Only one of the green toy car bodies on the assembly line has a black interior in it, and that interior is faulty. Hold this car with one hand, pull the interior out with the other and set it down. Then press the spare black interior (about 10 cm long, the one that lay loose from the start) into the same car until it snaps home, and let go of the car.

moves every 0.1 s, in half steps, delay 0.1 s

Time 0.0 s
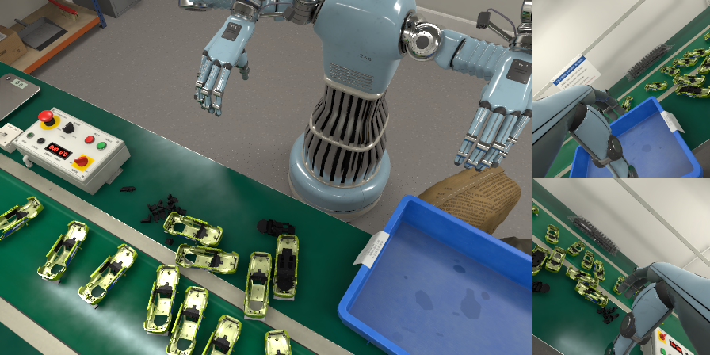C555 R476657420500600500450500413108t516523626i525655627m507655627r489656622l472656603e449645504 L596642371500600500550500587108t516477626i525345627m506345627r489344622l472344603e662652419

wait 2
Lr500512503l500503502
Lr499548501l502530515
Li501500500r500579478l507571508
Lr501575450l509587473
Lr501543452l504560448
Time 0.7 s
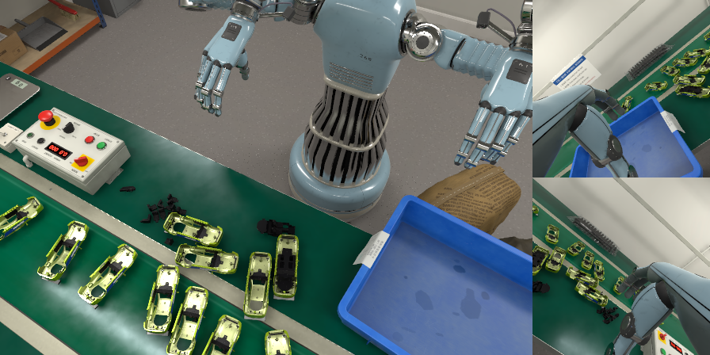C555 R476657420500600500450500413108t516523626i525655627m507655627r489656622l472656603e449645504 L596642371500600500550500587108t516477626i525345627m506345627r488410613l477397618e662652419

Lr501513476l502523457
Lr501501496l501503481
Lr501501497l502500497
Ri499500500m500498500 Lr501501497l502500497
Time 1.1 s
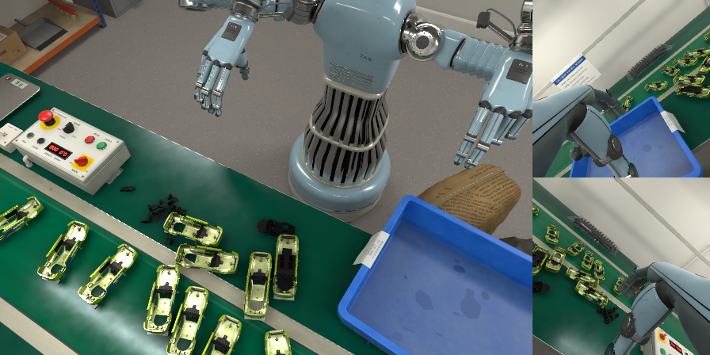C555 R476657420500600500450500413108t516523626i525655627m507655627r489656622l472656603e449645504 L596642371500600500550500587108t516477627i526345627m506345627r490436577l479439568e662652419

Ri497500500m499478502r500488503l500497502
Ri494500500m498444491r499453501l502470515 Lr500501497l501500497
Ri493500500m500427472r500421478l507429508 Lr500500498
Rm502440455r501425450l509413473 Ll500500498
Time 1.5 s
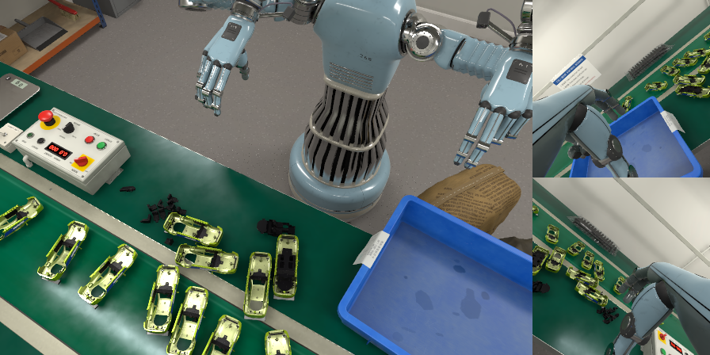C555 R476657420500600500450500413095t516523626i520655627m505614625r488624626l473637614e449645504 L596642371500600500550500587108t516477626i526345627m506345627r491437573l480439565e662652419

Ri497500500r501456452l504440449 Lr500500499
Rr501487476l502477457
Rt500499500m500498494r501498492l501497481 Ll501500499
Rt500501500i500498500r501499496l502499491 Lt500499500i500501500m500501500
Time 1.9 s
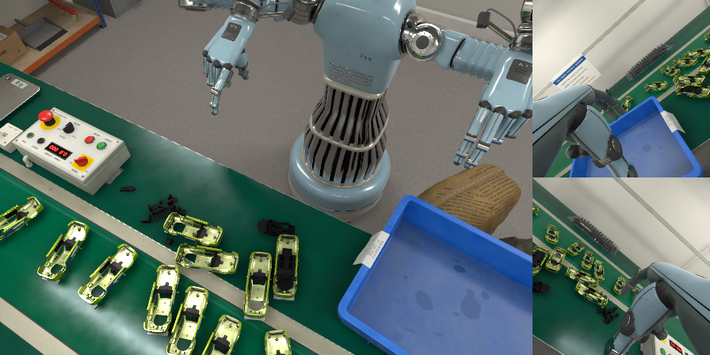C555 R476657420500600500450500413073t516523627i516655627m507570584r489564576l478561571e449645504 L596642371500600500550500587108t516477626i526345627m506345627r491437572l479439563e662652419

R501508491499500498500t500510501i500495500 L489506498500504500500t500492502i500512500m500512500
R503520473499500496500t500514500i500495500l501500496 L470518494497512499500t500490502
R503536450496500495500t500510501i500495500 L446532486496520499500t500490500i500512500m500512500
R503548433495500491500t500502501i500495500 L425542481496528499500t500489499i500512500m500512500
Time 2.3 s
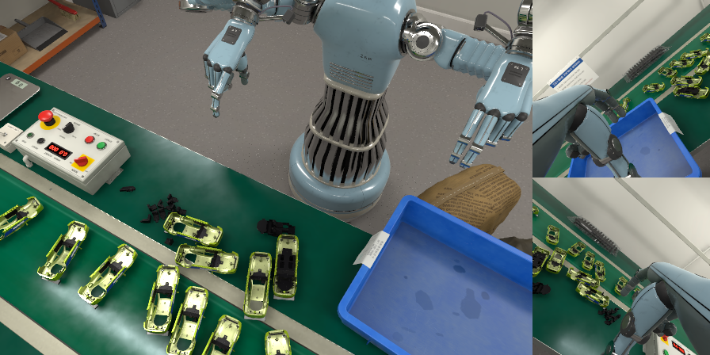C555 R476661416502600499450500413060t516533627i516650627m507569582r490563572l479560563e449648501 L591645370501600499555500584097t516469628i526356627m506356627r491437571l479439563e661653418

R506556423494500489500t500501499i500495500 L413548479496532499500t500489499i500512500m500512500
R505558421492500490500t500502499i500495500 L411550477496534499500t500493500i500510500m500510500
R506558419492500490500i500495500 L411552477494536500500t500495499
R505558420492500490500i500495500 L411550477494534500500t500495499
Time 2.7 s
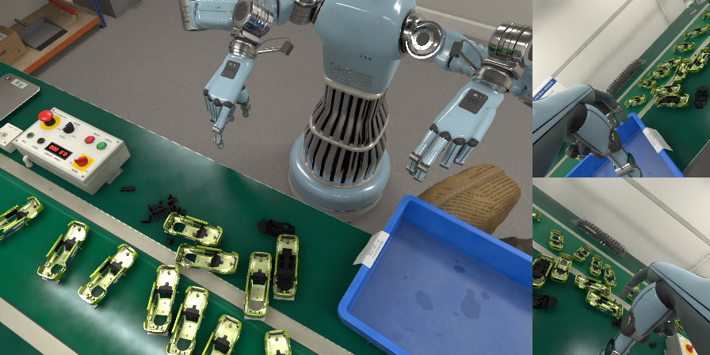C555 R477673399509599496450501413056t516534629i516644627m507569582r490563572l479560563e451657490 L573656364502600496573501568073t516459628i526369627m506369627r491437571l479439563e654658411

R505560421493500492500t501503498i500495500 L411550477494534500500t500496500
R505558421493500492500t500503500i500495500 L411552477494534500500t500496500
R506558419492500490500t500505500i500495500e522538460 L411552477494534500500t500496500
R506558419490500491500t500505500i500494500e524536461 L411550477494534500500t500499500i500501500m500501500
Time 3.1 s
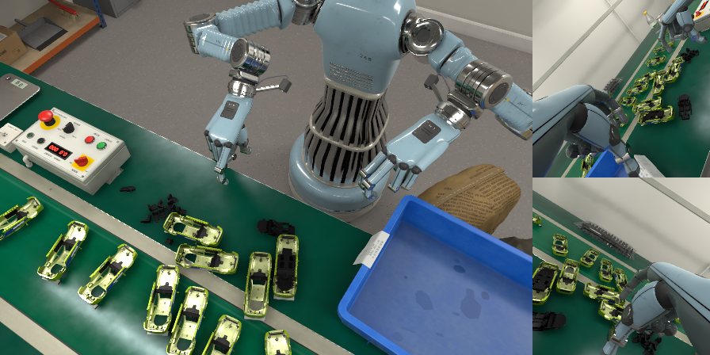C555 R479686381517598492451501413049t516538627i517638627m507569582r490563572l479560563e456665480 L553668359502600492588502547067t516454628i526371627m506370627r491437571l479439563e640667402

R505550432491500493500t500505500i500494500 L411552477494534500500t500497500i500503500m500503500r500500498l501500498
R503538450493500494500t500505500i500494500 L411552477494534500500t500499500i500501500m500501500r499500500l501500500
R502522470t500505500i500494500 L411552477494532500500i500499500m500499500
R500508489t499505500i499495500 L411550477494532500500
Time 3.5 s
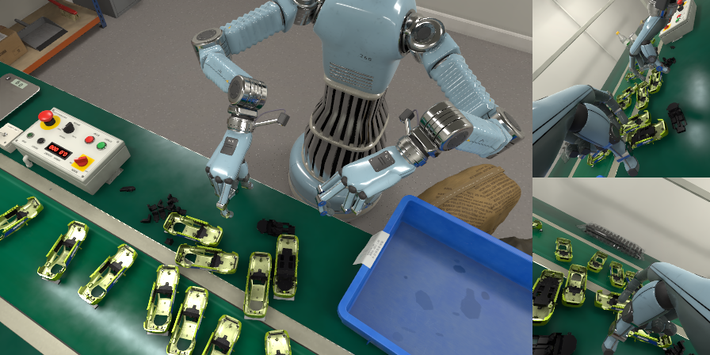C555 R480696367522597489451501413038t517545628i517630627m507570582r490563572l479560563e460671474 L533679354500599488598502522063t516452628i526372627m506372627r491437571l480439562e622674397

R502500499497500499500t499505500i499495500m500499500 L413550479494534500500
Rt499505500i500495500 L413550479492534501500
R500498500t500505500i501495500 L425556481494528500500
Rt500505500i501495500 L448562487496518499500
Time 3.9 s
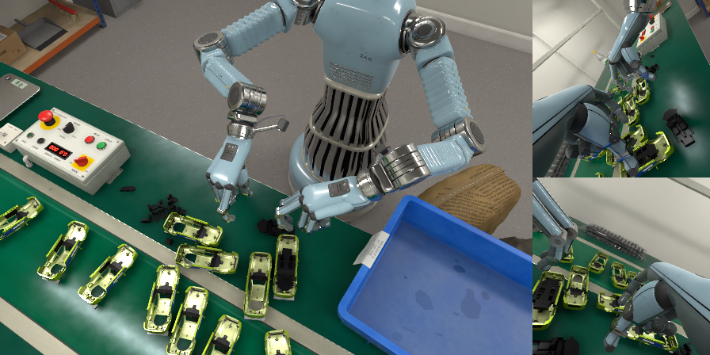C555 R480696366523597488451500413029t516551628i516624627m507570582r490563572l479560563e460671474 L514691348497599485600502496064t516452628i526371627m506370627r490437571l479439563e601676395

Rt500505500i500495501 L472554493496510499500
R501498502t500505499i500495500 L490542497
Ri499495500 L498526501
Rt499505500i500495500 L500510500
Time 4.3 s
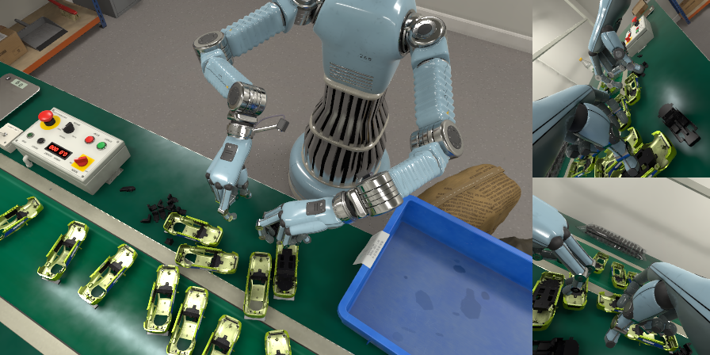C555 R480696366523597487451500413021t517556628i516617627m507570582r490563572l479560563e460671474 L509702347497599483599501490064t516452628i526371627m506370627r490437571l479439563e597679396

Rt499505499i500495500
Rt499505499i500495500
Ri500495500
R500498500t499505499i500495500
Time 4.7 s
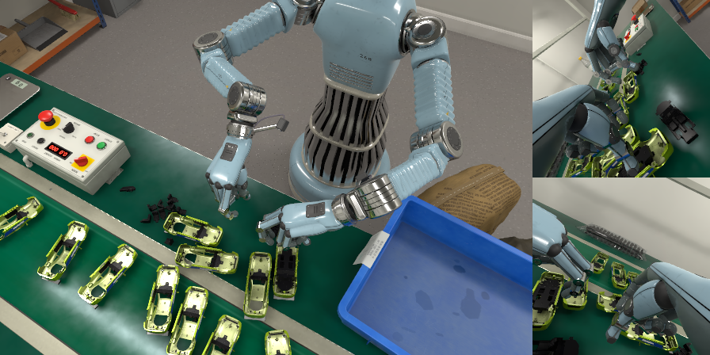C555 R480696366523597487451500413012t517562627i516611627m507570582r490563572l479560563e460671474 L509702347497598483599502490064t516452628i526371627m506370627r490437571l479439563e597679396

Rt499505499i500495500
Rt499505500i500495500 L501498502
Rt499505501i500495500
Rt499505500i500495500
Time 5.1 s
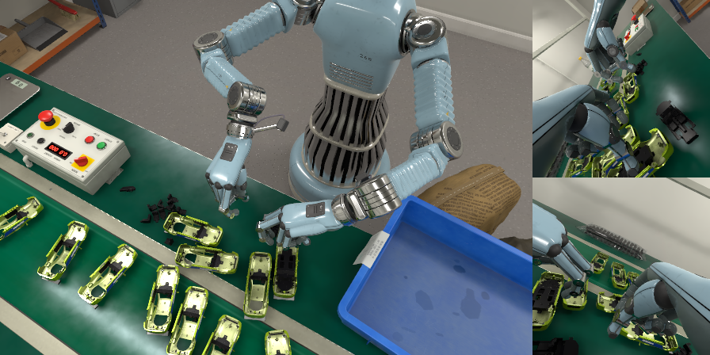C555 R480696366523597487451500413005t517566627i516607627m507569581r490563572l479560563e460671474 L509702347497598483599502490064t516452628i526371627m506370627r490437571l479439563e597679396

Rt499506499i501495500
Ri501495500
Rt499503499i500495500 Lt500498500i500501500m500501500
Ri500495500 L501516502r500500499l501500499
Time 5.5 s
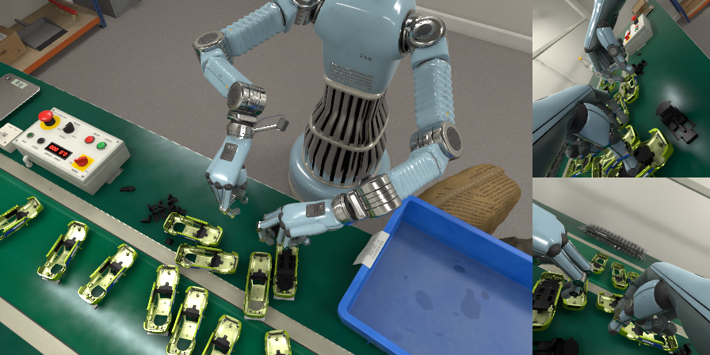C555 R480696366523597487451500413000t517572627i517602628m507569582r490563572l479560563e460671474 L509702347497598483599502490064t516452628i526371627m506370627r490437571l479439563e598679396

Ri500495500m499500500 L501534502t500499500r500499500l501500500
Rt499501499i501495500 L501544502
Rt499494502i501495500 L503542501
Rt499495502i501494500 L503534501
